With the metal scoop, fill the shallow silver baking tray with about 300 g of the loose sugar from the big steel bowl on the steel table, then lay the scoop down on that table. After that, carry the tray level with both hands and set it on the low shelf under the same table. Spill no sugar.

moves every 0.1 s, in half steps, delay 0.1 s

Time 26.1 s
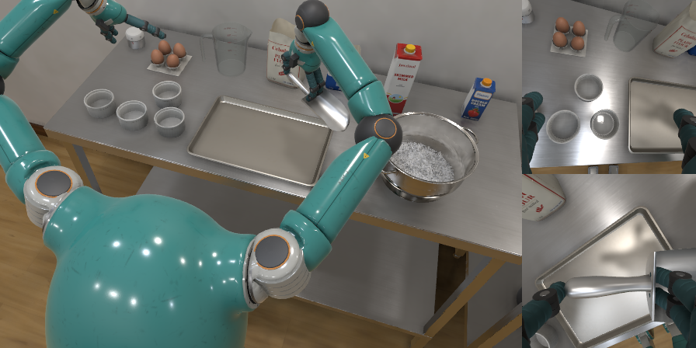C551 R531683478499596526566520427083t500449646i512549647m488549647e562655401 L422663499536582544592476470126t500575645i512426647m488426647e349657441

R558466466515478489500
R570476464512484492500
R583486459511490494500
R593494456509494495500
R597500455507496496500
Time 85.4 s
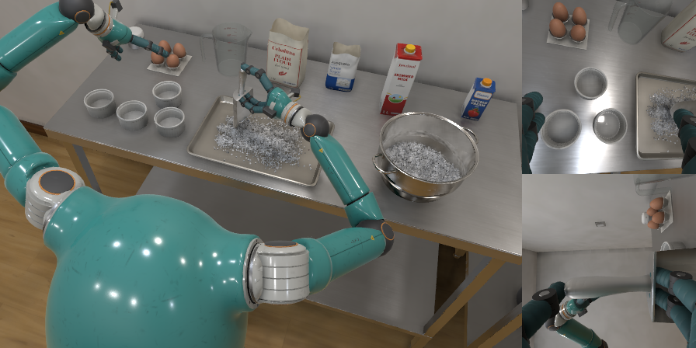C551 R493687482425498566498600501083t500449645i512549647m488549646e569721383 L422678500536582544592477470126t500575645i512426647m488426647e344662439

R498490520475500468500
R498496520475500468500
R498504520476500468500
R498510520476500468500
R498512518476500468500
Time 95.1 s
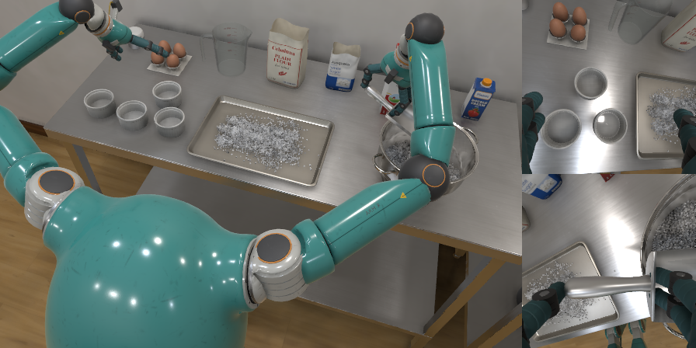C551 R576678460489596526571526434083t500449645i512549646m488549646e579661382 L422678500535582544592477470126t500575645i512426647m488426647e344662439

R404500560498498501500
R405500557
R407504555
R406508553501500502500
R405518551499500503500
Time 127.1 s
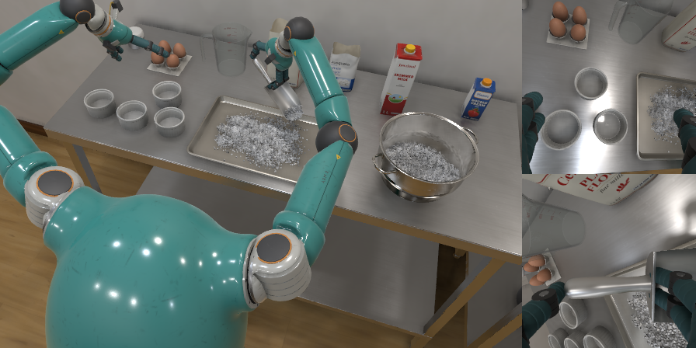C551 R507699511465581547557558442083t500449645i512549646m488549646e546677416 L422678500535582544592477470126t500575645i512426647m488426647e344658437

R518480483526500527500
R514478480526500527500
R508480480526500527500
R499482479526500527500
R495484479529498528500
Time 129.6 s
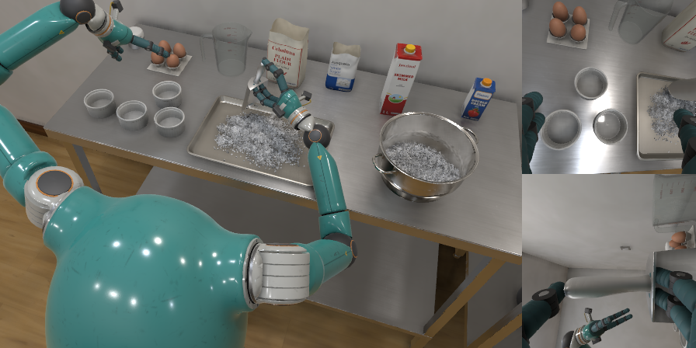C551 R505690493438472574480596520083t500449645i512549646m488549646e551739383 L422678500535582544592477470126t500575645i512426647m488426647e344658437

hold
hold
hold
R499496503497500497500
R497492505490498491500
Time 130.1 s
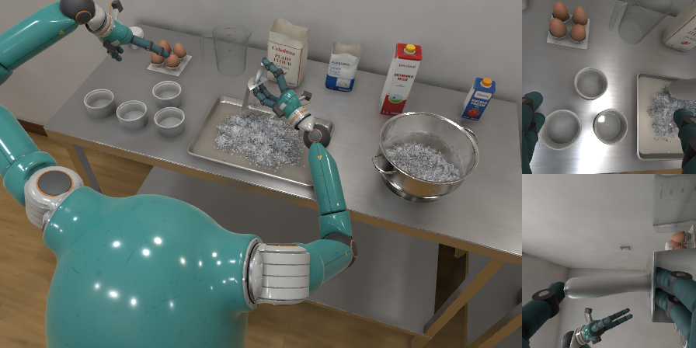C551 R505690494438473574481596519083t500449645i512549646m488549646e552738384 L422678500535582544592477470126t500575645i512426647m488426647e344658437

R494488508483498482500
R492484513478500478500
R492482515475500475500
R492482515474500473500
R492486515471500472500
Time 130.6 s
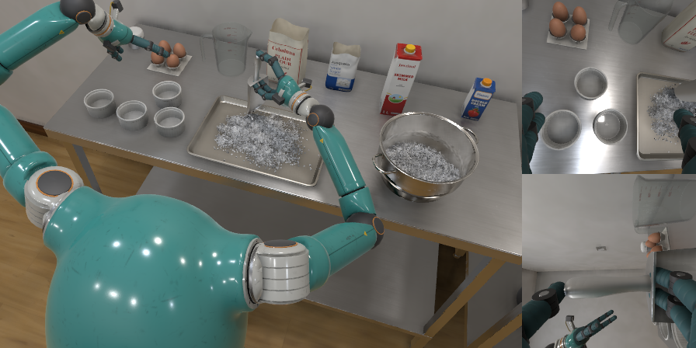C551 R503687497435498576499600501083t500449645i512549646m488549646e564722388 L422678500535582544592477470126t500575645i512426647m488426647e344658437

R491488518471500472500
R493496517471500472500
R492504515471500472500
R492510513472500474500
R492512513472500474500
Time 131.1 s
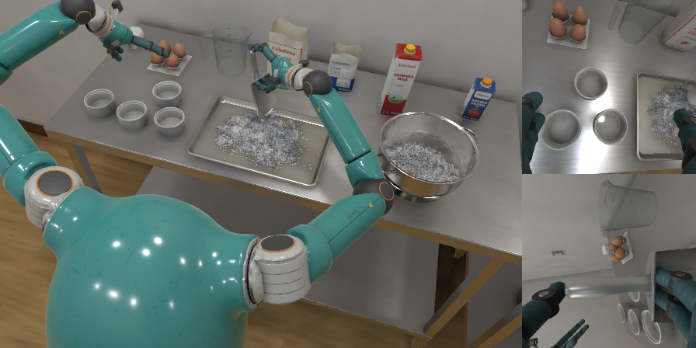C551 R501687501440535572524594475083t500449645i512549646m488549646e567701397 L422678500535582544592477470126t500575645i512426647m488426647e344658437

R490514514471500472500
R492512513471500472500
R500502506476500474500 L508502493502500499500
R513488494480500479500 L521506487504502501500
R535464473487500487500 L540514474507502502500
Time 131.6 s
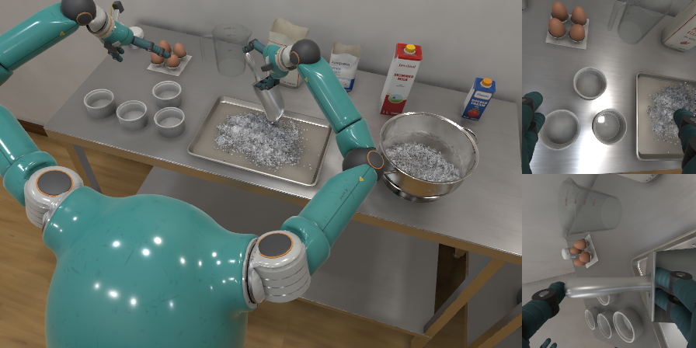C551 R501690503451564560545577454083t500449645i512549646m488549646e560685407 L424679499535582545592477469126t500575645i512426647m488426647e344658437

R553442457494500494500 L555520464511504501500e511496509
R562430447497500497500 L571526455513504502500
R565426442497498497500 L584530448516504503500
R567432443 L587534445516506503500
R572436446500498500500 L589532445516506503500
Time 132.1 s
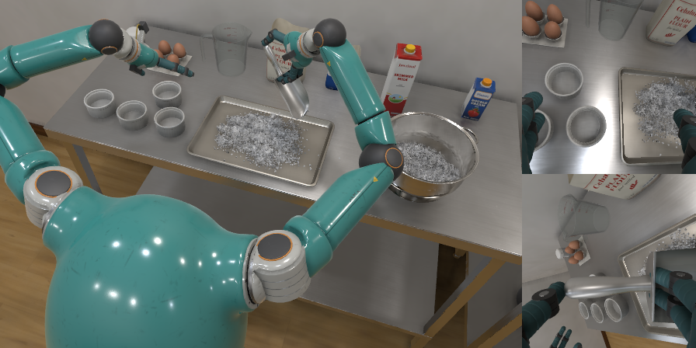C551 R516674490455570556549571450083t500449645i512549646m488549646e566675402 L441685488536577553592483464126t500575645i512426647m488426647e349658442

R582450449504500505500 L587532445516504503500
R593462452507500508500 L589532445516506503500
R601472455510498509500 L587532445516506503500e593504544
R604476457510498511500 L587532445516506503500
R604480457510498511500 L587532445516504503500
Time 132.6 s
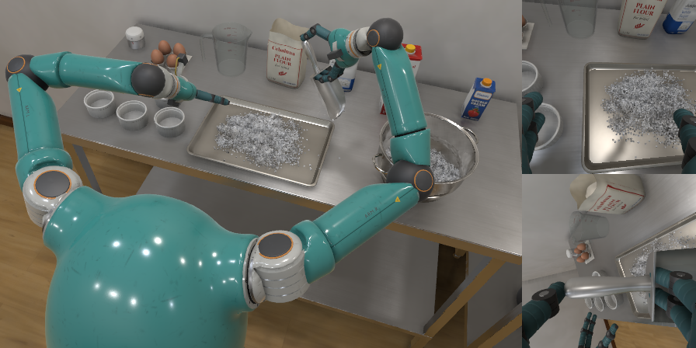C551 R539662477450563559545577455083t500449645i512549646m488549646e578672387 L465693474537569562590491457126t500575645i512426647m488426647e369661455

R605478456510500511500 L585530446516504503500
R605478456510500511500 L574528452516504503500
R604478457510500511500 L562522460513504502500
R602478457510498511500 L544516473509504501500
R600478458510498511500 L526512483
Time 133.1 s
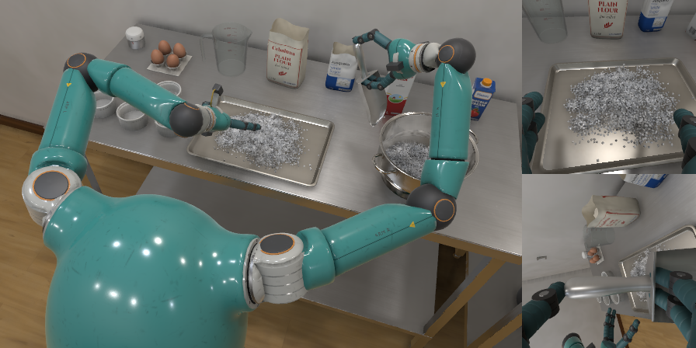C551 R567656465443551565536586464083t500449645i512549646m488549646e585674372 L485700461538562569588499453126t500575645i512426647m488426647e399664461

R598480458510500511500 L512506492503502501500
R591482463510500509500
R572486469506500506500 L500500500500500500500
R546490480504500505500
R521496493
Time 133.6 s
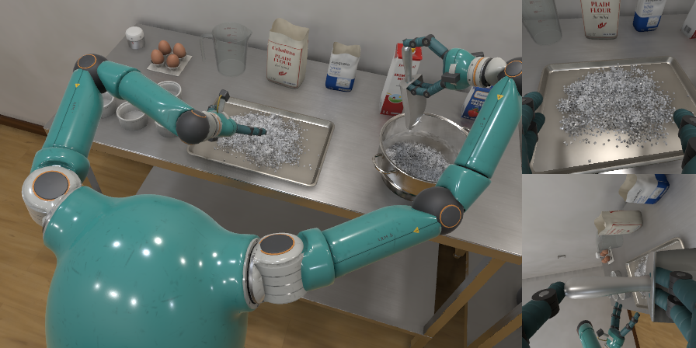C551 R590651455439540568529592472083t500449645i512549646m488549646e587671368 L488701459538561570588500452126t500575645i512426647m488426647e404665461

hold
hold
hold
hold
hold
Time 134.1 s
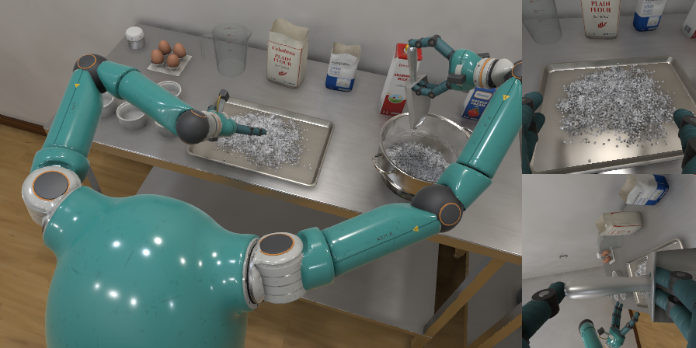C551 R592650454438539568528592473083t500449645i512549646m488549646e586670369 L488701459538561570588500452126t500575645i512426647m488426647e404665461

R504516494503500503500 L513500496
R511536490506500506500 L528500490
R520568483513500513500 L549500483
R524590477517500518500 L561500479
R524596477516500516500 L553500482
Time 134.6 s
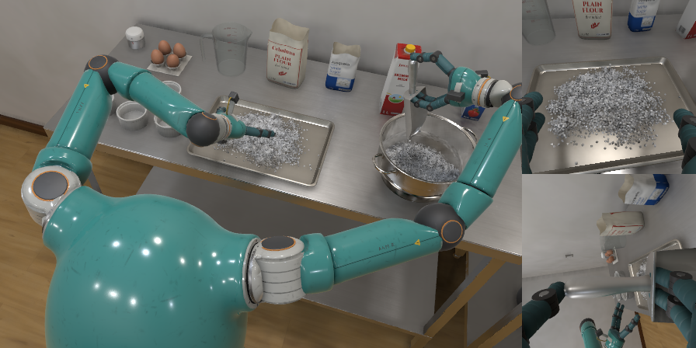C551 R594661452436530571522595479083t500449645i512549646m488549646e589678363 L495701457538561570588500452126t500575645i512426647m488426647e411665460

R517590482513500513500 L538498487
R506584492507500508500e497564480 L517500494
R499576498
R503564497
R509556489
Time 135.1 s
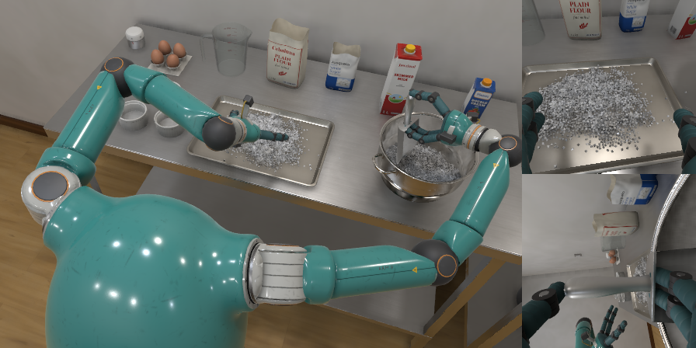C551 R597683449434519573514598487083t500449645i512549646m488549646e589697354 L502701455538561570588500452126t500575645i512426647m488426647e420665458

R522542478496498495500 L500500500
R529530473490498491500
R521522480482500483500
R506518494477500476500
R494514506474500473500
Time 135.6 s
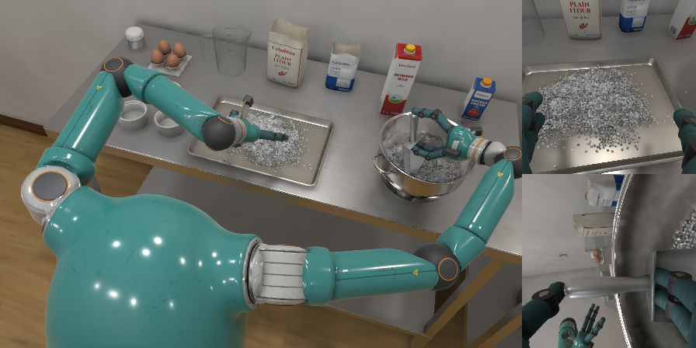C551 R602692444436531570522595478083t500449645i512549646m488549646e589697352 L502701455538561570588500452126t500575645i512426647m488426647e420665458

R487516513473500471500
R484516516471500470500
R482518517471500470500
R486518513473500469500
R488516508473500469500
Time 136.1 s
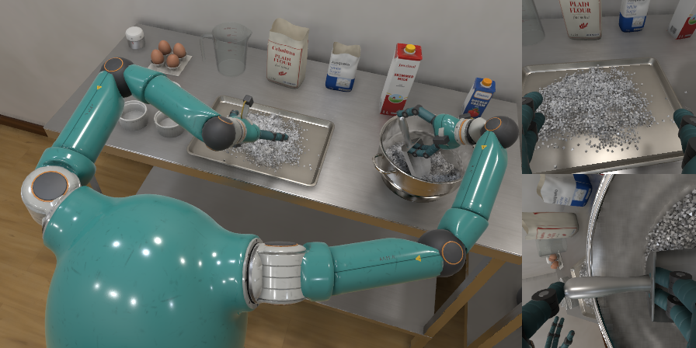C551 R598698448450565557547576455083t500449645i512549646m488549646e590687356 L502701455538561570588500452126t500575645i512426647m488426647e420665458

R489508504473500469500
R491500503473500469500
R491492505473500471500
R492484509474500473500
R494482508480500479500
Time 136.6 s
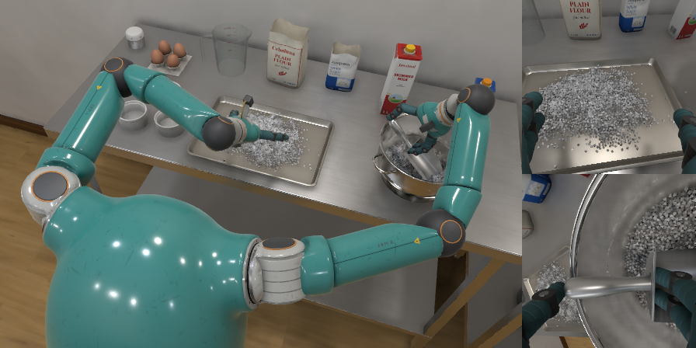C551 R596699449468586540562551441083t500449645i512549646m488549646e589681362 L502701455538561570588500452126t500575645i512426647m488426647e420665458

R494484508487500486500
R494478506490500489500
R492468507494502489500
R496468512494502489500
R503474514495500491500
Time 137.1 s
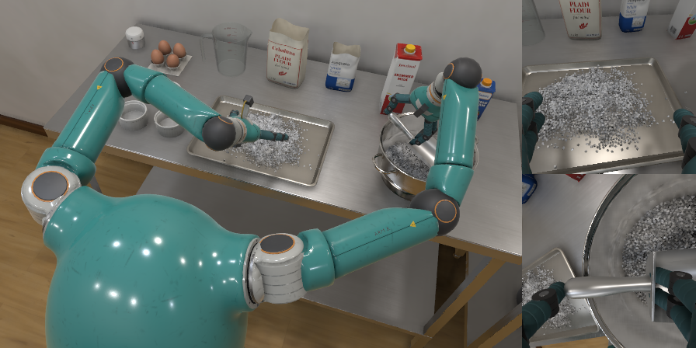C551 R595693451480593531567536435083t500449645i512549646m488549646e586675370 L502701455538561570588500452126t500575645i512426647m488426647e420665458

R491480499496500495500 L500500500
R478486484498500494500
R492486496498500494500e499484492
R510486516
R500486506497500497500
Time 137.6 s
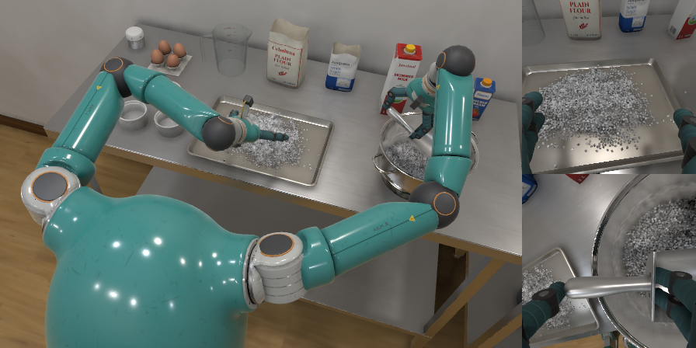C551 R594689451485595529569531434083t500449645i512549646m488549646e585671372 L502701454538561570588500452126t500575645i512426647m488426647e420665458

R481490487
R487492487
R503496501499500498500
R508500510
hold
